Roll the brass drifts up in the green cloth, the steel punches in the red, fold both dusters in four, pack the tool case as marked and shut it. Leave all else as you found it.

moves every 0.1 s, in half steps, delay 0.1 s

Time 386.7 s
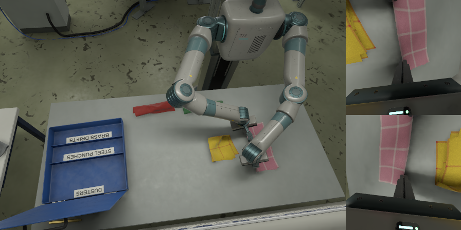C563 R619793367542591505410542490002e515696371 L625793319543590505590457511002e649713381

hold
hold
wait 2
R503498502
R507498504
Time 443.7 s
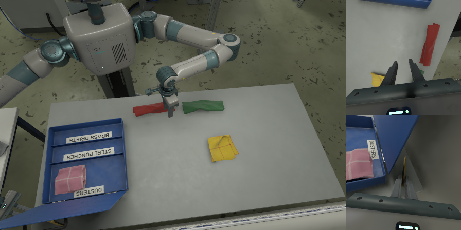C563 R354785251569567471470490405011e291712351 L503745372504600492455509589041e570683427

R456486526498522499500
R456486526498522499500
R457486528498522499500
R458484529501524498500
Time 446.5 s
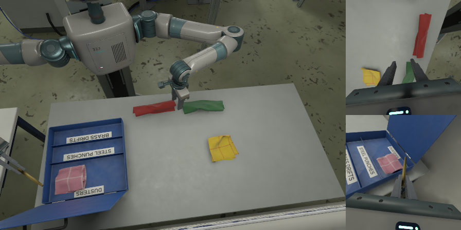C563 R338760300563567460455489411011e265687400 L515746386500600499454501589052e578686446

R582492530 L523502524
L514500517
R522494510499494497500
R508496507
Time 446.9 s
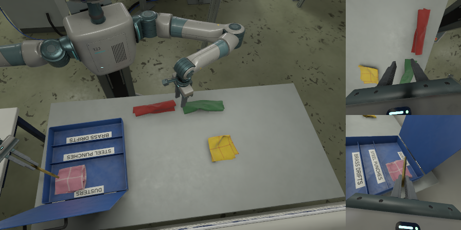C563 R350759304567567467465489407011e266687397 L519746390500600500454500589052e579687450

hold
R501498503500500500500
hold
hold
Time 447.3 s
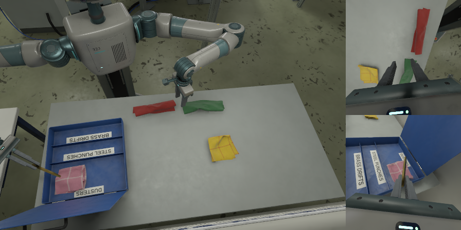C563 R351760304568566468466490406011e266688396 L519746390500600500454500589052e579687450

hold
R534494512500492500500 L509500512500500500503
R570494523500484500500 L519502520500500500504
R599494532500476500500 L527502529
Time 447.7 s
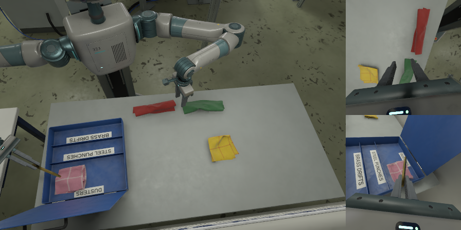C563 R352759305568567469467490406011e266688394 L519746390500600500454500589056e579687451

R610492536498472499500 L533504532
R615492539499470497500 L533502535
R615492539499470497500 L531502535
R615492539499470497500 L531502535500500500503
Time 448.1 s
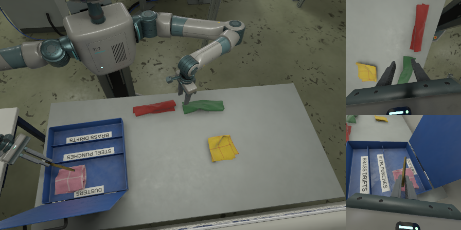C563 R369759309571567479481490402011e269691385 L524747395500600500454500589056e581689458

R614492538498470499500 L531504535
R614492538500470500500 L532504534
R614492538500470500500 L531504535
R613494540501472498500 L531502535e503500548
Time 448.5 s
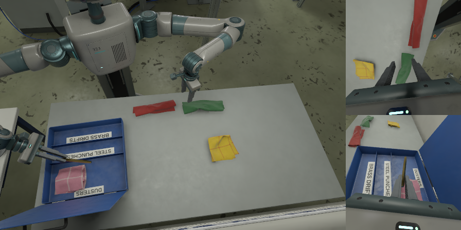C563 R386758315574567491497489401011e274696374 L528747399500600500454500589059e582690466

R612494542499472497500 L529502534
R610494545499478497500 L525502532500500500503
R609496547498482499500 L520502530
R610496550498486499500 L519502527
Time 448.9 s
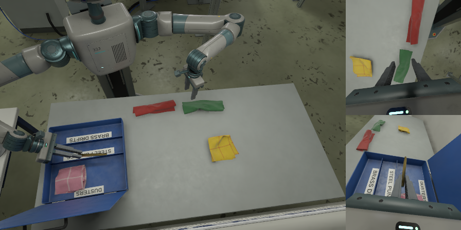C563 R403758320575566501510490401011e281703362 L533748404500600500455500589062e583690473

R609498552501488498500 L517502523
R608498553501488498500 L517500523
R606498552501490498500e574530425 L515500522
R605498554500490500500 L514500524
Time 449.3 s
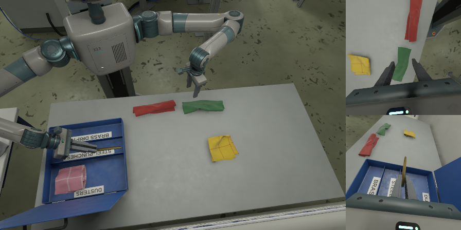C563 R419758328574567506517490402011e290708351 L536748407500600500454500589062e583691478

R603500553500490500500 L514502524500500500503
R605500554498490499500 L514500524
R605500554499490497500 L514502524
R606498552499490497500 L514500524
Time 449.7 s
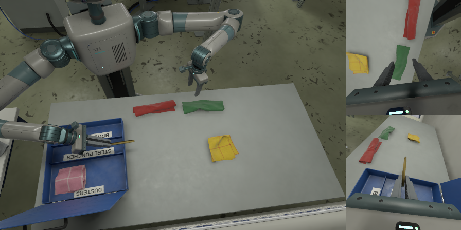C563 R435759335574567509522489403011e303713340 L538749411500600500454500589065e583692483

R603498553501490498500 L514502524
R603498553501490498500 L514500524
R603500553500490500500 L514500524
R603500553500490500500 L514500524
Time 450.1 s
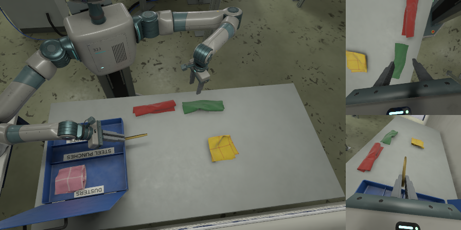C563 R451759343573566513527490404011e319718330 L540749414500600500454500589065e583692488

R605500554500490500500e623522452 L512502523500500500503
R603500553499490497500 L512502523
R603500553499490497500 L512502523
R603498553499490497500 L511500525
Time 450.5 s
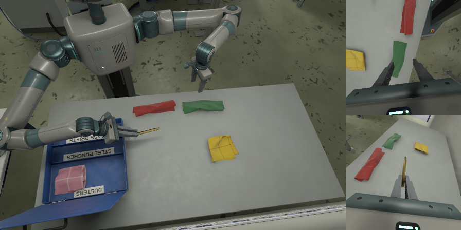C563 R468759350572567517532490406011e337721323 L543749417500600500454500589068e582693492

R604498551501490498500 L511500525
R602498550500490500500 L511500525
R601500552500490500500 L512500523
R601500552498490499500 L512500523
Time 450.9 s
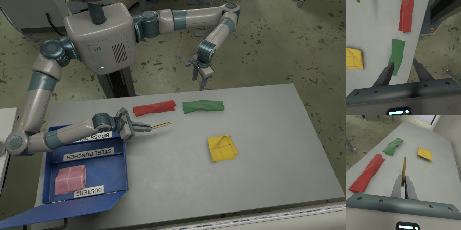C563 R484760358571567521537490408011e357724320 L545750421500600500454500589068e581694497

R601500552499492497500e625508499 L512500523500500500503
R601500552501492498500 L512500523
R600498551501492498500 L511500522
R586498543501492498500 L508500518
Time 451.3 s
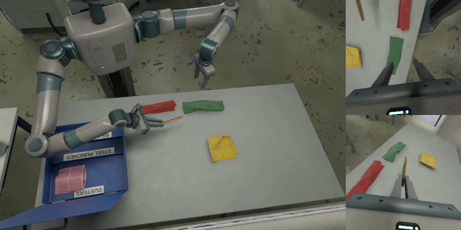C563 R500760365570567525541490410011e375725320 L547750424500600500454500589071e580694502

R566498534 L506500515
R538498521499496497500 L501498510
hold
hold
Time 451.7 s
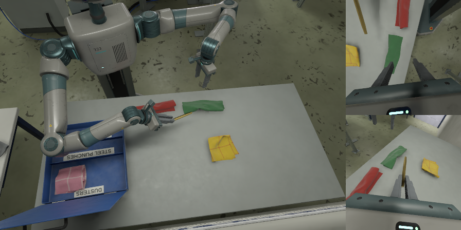C563 R510760370570567527544489411011e385726321 L549751426500600500455500589071e580695504

hold
hold
L499498502
R499496502500500500500
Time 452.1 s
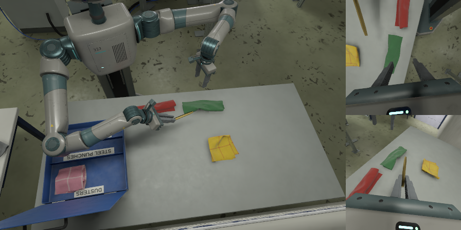C563 R510760370570566527544489411011e385726321 L549750426500600500454500589071e580695504

hold
L496498500
L494498499
hold
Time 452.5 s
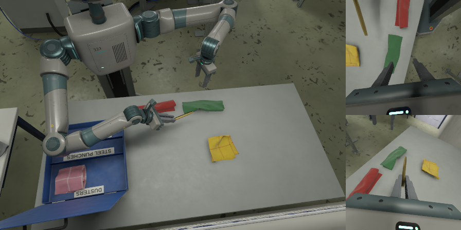C563 R511760370570567527544489411011e385726321 L549750426500600500454500589071e580695504

hold
hold
R496498503
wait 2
B500502499
B501509495
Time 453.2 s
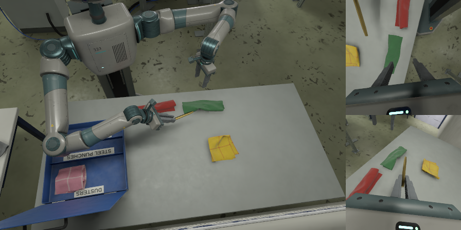C563 R511760371570567527544489411011e385726321 L548751426500600500454500589071e580695504

B501519489
B502530482
L503500504500500500500 B503540476
L503500504 B504549471
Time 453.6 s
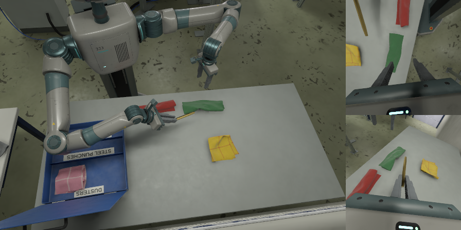C563 R514760370571566524541489409011e389726327 L554750424500600500458500591071e592695501

B505556467
B506561464
B506565461
B506566460
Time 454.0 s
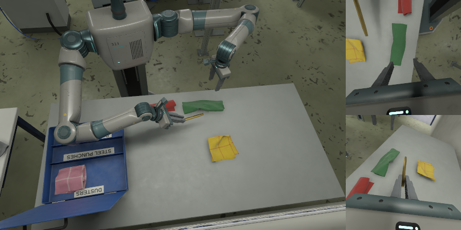C563 R527760370573567517532489406011e398726339 L572750419500600500467500594071e617695491

B506566460
B506564462
B505560464
B505554467
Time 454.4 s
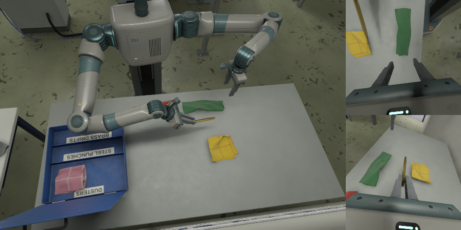C563 R541760367574567509521489403011e409726351 L591751412500600500478500597071e644695477

B504547472
B503538477
B502528483
B501517489
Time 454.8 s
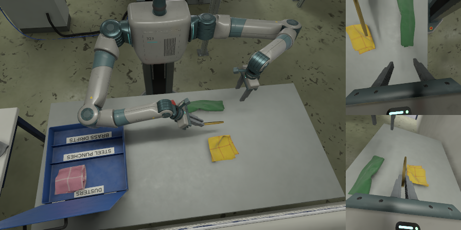C563 R551761364574567503514489402011e416726357 L604751405500600500485500599071e659695467

B500507496
hold
hold
hold
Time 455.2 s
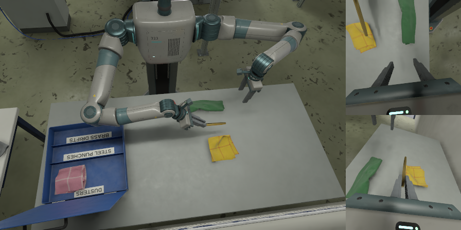C563 R551760364575566502513489401011e416726358 L605750404500600500486500599071e661695466

hold
hold
hold
hold
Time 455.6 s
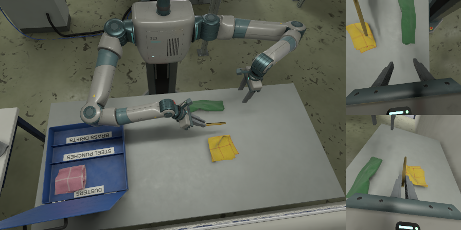C563 R552760364574567502513489401011e417726358 L606751404500600500486500599071e661695467

hold
hold
hold
R498498503
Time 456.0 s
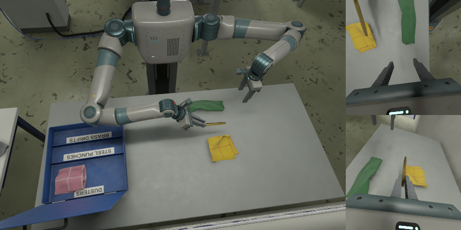C563 R552760364575567502513489401011e417726358 L605750404500600500486500599071e661695467

R502506508
R506518515
R514534524
R519546531
R523552536
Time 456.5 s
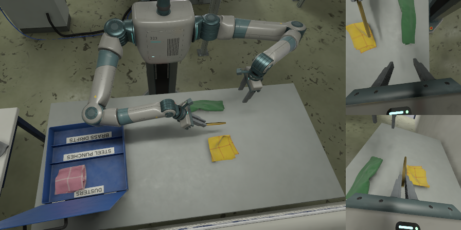C563 R554765366575567502513489401011e419729359 L605750404500600500486500599071e661695467

R524556539
R524556539
R523558540
R524558539
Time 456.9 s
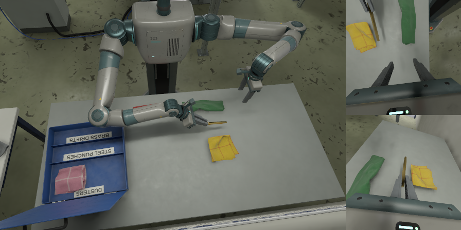C563 R558774372575567502513489401011e423737361 L605750404500600500486500599071e661695467

R524558539
R521552532
R516546525
R513538518
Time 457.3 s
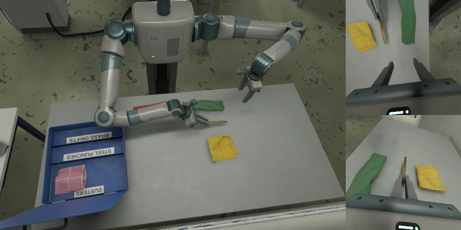C563 R561782377575567502513489401011e427744364 L605750404500600500486500599071e661695467

R510534515
R508532511
R509530509
R507524508
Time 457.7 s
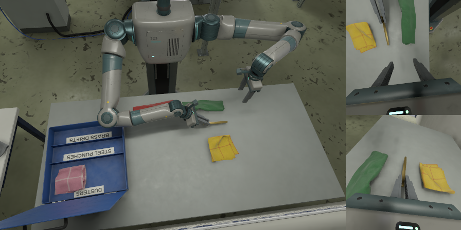C563 R563788378575567502513489401011e429748365 L605750404500600500486500599071e661695467

R505518507
R502510505
hold
hold
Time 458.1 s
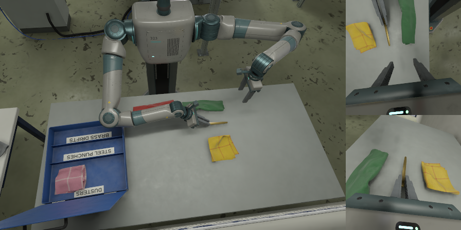C563 R564791379575567502513489401011e429750366 L605750404500600500486500599071e661695467

hold
hold
hold
R497496501
R495496502
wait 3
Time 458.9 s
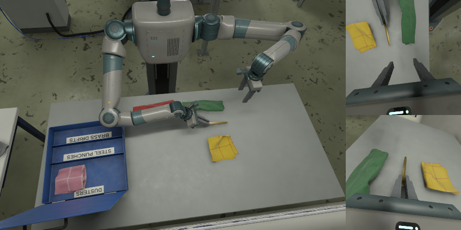C563 R564791379575567502513489401011e429750366 L605750404500600500486500599071e661695467

R497498501
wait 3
R498502503
R498504503
R498506503
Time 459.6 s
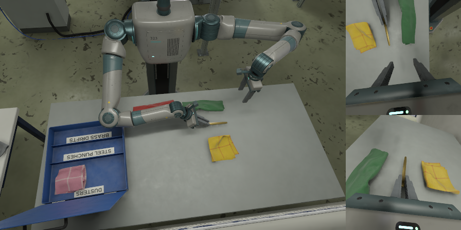C563 R564791379575566502513489401011e429750367 L605750404500600500486500599071e661695467

hold
R497504501
R497504501
R497504501
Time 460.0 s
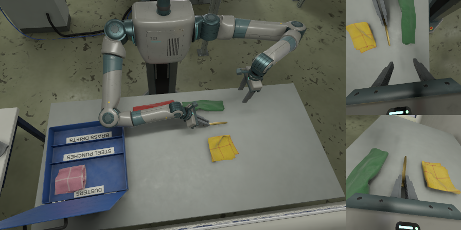C563 R564792379575566502512489401011e429751367 L605750404500600500486500599071e661695467

R497504501
R497498501500500500500
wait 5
R496490503500502500500
R493480501
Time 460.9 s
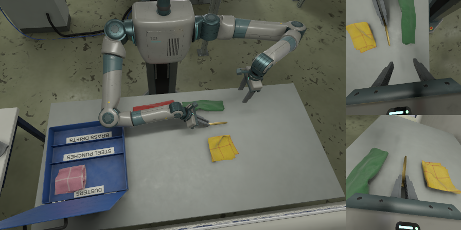C563 R563792379575566502512489401011e429751367 L605750404500600500486500599071e661695467

R489466499499502502500
R484458496500502500500
R467458489500506500500
R446464481500512500500
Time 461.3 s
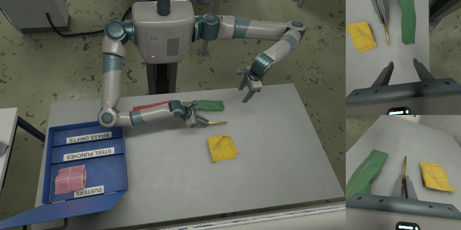C563 R562787378574567501511489401011e427748366 L605750404500600500486500599071e661695467

R425474474500520500500
R412484469500524500500
R402492466500528500500
R398496466500528500500
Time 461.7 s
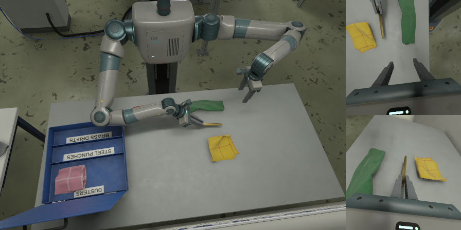C563 R550784373574567493500489401011e416749367 L605750404500600500486500599071e661695467

R396496465501528498500
R396498465500528500500
R397496463500528500500
R396498465500528500500
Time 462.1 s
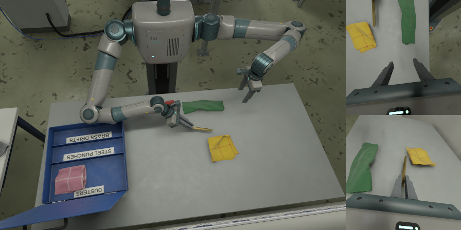C563 R534784368572567482485490402011e402750373 L605750404500600500486500599071e661695467

R396498465498528499500e411498540
R396498465498530499500e411494540
R396498465498530499500e415492542
R396498465500530500500
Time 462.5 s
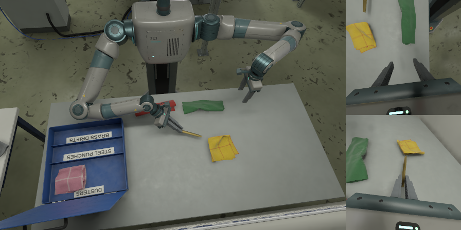C563 R519784362568567471470489405011e389750379 L605750404500600500486500599071e661695467

R401500468501528498500
R407502469500524500500
R426510477500520500500
R445516483498514499500
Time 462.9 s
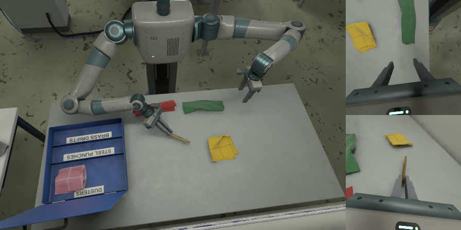C563 R505784357564567462458490410011e377749385 L605750404500600500486500599071e661695467

R463524488500510500500
R473528492
R481524494500504500500
R486520497498504499500
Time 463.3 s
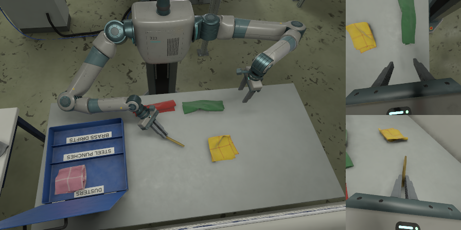C563 R500788356562567460454490412011e374750389 L605750404500600500486500599071e661695467

R490512497
hold
hold
hold
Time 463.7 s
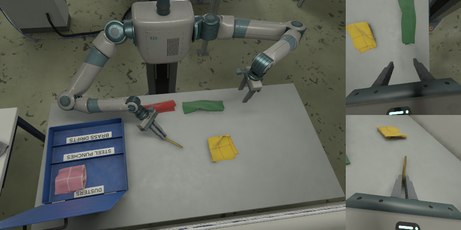C563 R499790355562567458453489413011e373751391 L605750404500600500486500599071e661695467

hold
R499500502
R498502503
R498504503
R498504503
R499504502
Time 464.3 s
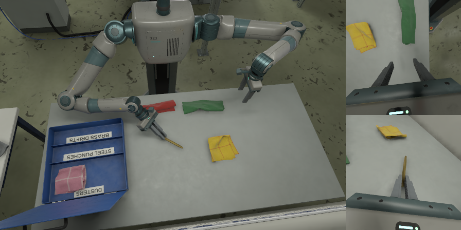C563 R499791355562567458453489413011e373751391 L605750404500600500486500599071e661695467

R499504502
R499504502
hold
R496502503
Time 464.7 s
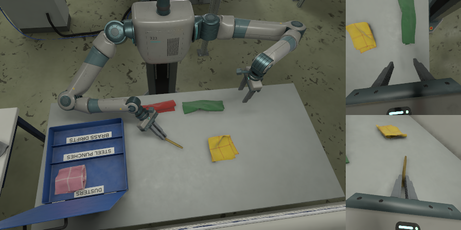C563 R499792355562566458453489413011e373752392 L605750404500600500486500599071e661695467

hold
hold
R499498502500500500500
hold
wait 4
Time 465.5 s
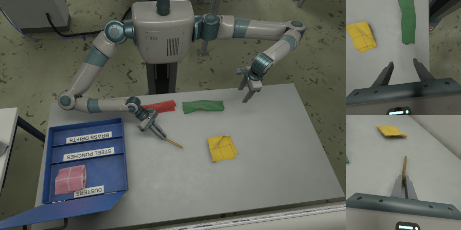C563 R499792355562566458453489413011e373752392 L605750404500600500486500599071e661695467

R497498501502500501510
R497498501502500501505
hold
hold
R499498502500500500510
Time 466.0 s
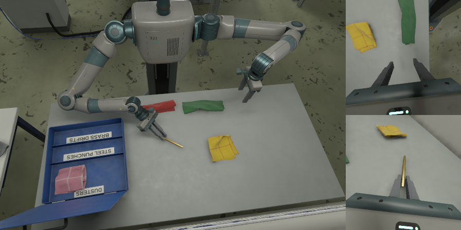C563 R499792355562567459453490413016e373752391 L605750404500600500486500599071e661695467

hold
hold
hold
R499496502500500500506
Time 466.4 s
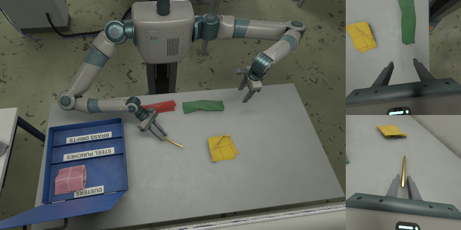C563 R499792355562567459453490413026e373752391 L605750404500600500486500599071e661695467

hold
R495488504
R484472512
R471448518498500499504
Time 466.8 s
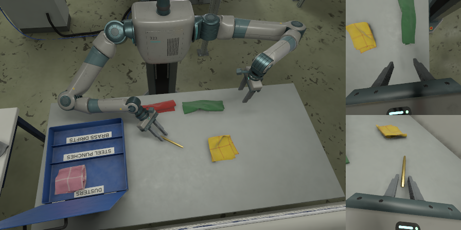C563 R499791355562567459453490413032e373751391 L605750404500600500486500599071e661695467

R467422523
R468412521
R478432515
hold
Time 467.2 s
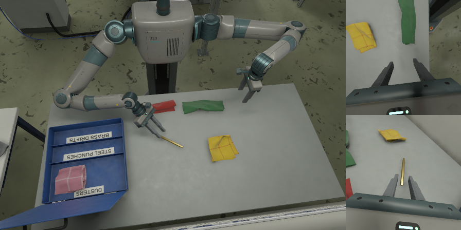C563 R494780358562567458452489413036e368745391 L605750404500600500486500599071e661695467

hold
hold
hold
R512488502502494505500 L496502491498500499497
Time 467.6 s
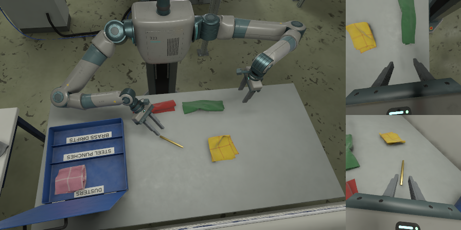C563 R493777359562567458453489413036e368744390 L605750404500600500486500599071e661695467

R530480500505488512500 L493506480498500499491
R554468498507480520500 L489514462496498500500
R573458497509474528503 L488520448496498500495
R583452496510470531500 L486524439496498500500
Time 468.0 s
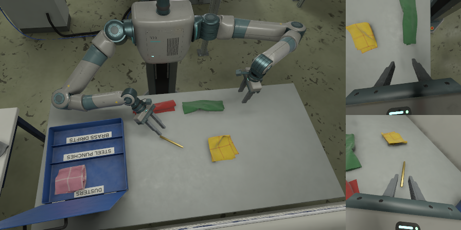C563 R498775358560571464459489410036e376739381 L604752400500600499486501599056e661695463

R588448499511468534500 L483524436496498500494
R588450499511468534500 L481524435494498499500
R590454500511468534500e644412411 L481524436494498499500
R591466498508472532500 L480524438493498501500
